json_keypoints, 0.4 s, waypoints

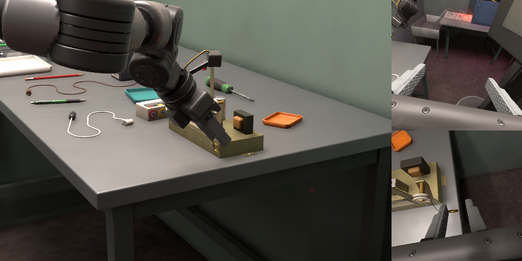R 622 -458 66, 63 -13 -77, -20 -98 0, 32. L 351 89 222, -28 -90 -33, -95 31 -6, 110. Camera -213 -1271 457, 66 69 -31, 72 -69 0
{"right": {"points": [546.7, -442.3, 158.1, 627.2, -432.4, 65.9, 616.5, -483.7, 65.9]}, "left": {"points": [384.3, 197.2, 261.6, 289.3, 109.5, 217.9, 412.5, 68.6, 225.5]}}

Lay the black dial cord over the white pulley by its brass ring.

{"right": {"points": [511.6, -440.9, 190.0, 593.6, -424.5, 97.8, 580.0, -488.8, 97.8]}, "left": {"points": [383.8, 197.3, 261.8, 288.8, 109.6, 218.1, 412.0, 68.7, 225.7]}}
